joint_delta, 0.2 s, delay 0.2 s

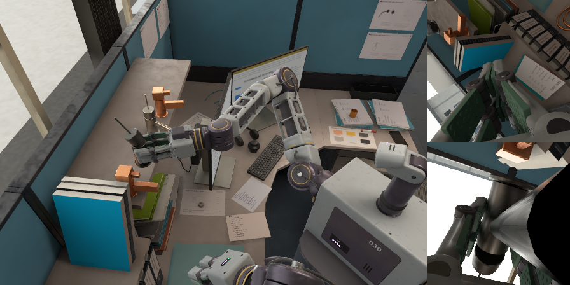R joints 43 129 -17 130 -127 52 -100, 499 -534 200, 86 -50 -11, 51 86 0, 41. L joints 135 10 -99 53 -30 77 -123, 582 -124 259, 11 -68 -72, -6 72 -69, 0. Torso joints 486. Camera 708 81 837, -43 -56 -71, -79 61 -1

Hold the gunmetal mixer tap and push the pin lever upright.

R454441569531501445494490 L440480511459531390458500 T499
